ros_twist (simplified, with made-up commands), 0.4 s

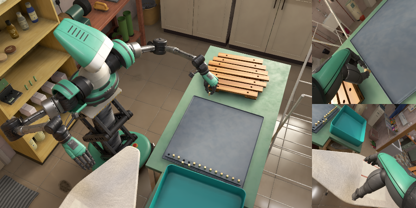R 346 -398 272, 0 0 -100, 100 0 0, 96, tips 15 -12 123, 21 106 124, 4 106 125, -12 107 122, -28 104 102. L 556 426 98, 1 -1 -100, -100 2 -1, 0, tips 16 -37 124, 16 -59 125, 6 -45 63, -10 -43 56, -22 -42 51. Base. Camera 1071 -677 1449, -42 48 -77, 80 60 -6

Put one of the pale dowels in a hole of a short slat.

right_twist: {linear: {x: 0.000, y: 0.000, z: 0.000}, angular: {x: 0.00, y: 0.00, z: 0.00}}
right_gripper: {position: 0.096}
right_thumb: {thumb_x: 0.000, thumb_y: 0.000, thumb_z: 0.000}
right_index: {index_x: 0.000, index_y: 0.000, index_z: 0.000}
right_middle: {middle_x: 0.000, middle_y: 0.000, middle_z: 0.000}
right_ring: {ring_x: 0.000, ring_y: 0.000, ring_z: 0.000}
right_little: {little_x: 0.000, little_y: 0.000, little_z: 0.000}
left_twist: {linear: {x: -0.009, y: 0.234, z: 0.000}, angular: {x: -0.01, y: -0.02, z: 0.40}}
left_gripper: {position: 0.000}
left_thumb: {thumb_x: 0.000, thumb_y: 0.000, thumb_z: 0.000}
left_index: {index_x: 0.000, index_y: 0.000, index_z: 0.000}
left_middle: {middle_x: 0.000, middle_y: 0.000, middle_z: 0.000}
left_ring: {ring_x: 0.000, ring_y: 0.000, ring_z: 0.000}
left_little: {little_x: 0.000, little_y: 0.000, little_z: 0.000}
cmd_vel: {linear: {x: 0.000, y: 0.000}, angular: {z: 0.000}}
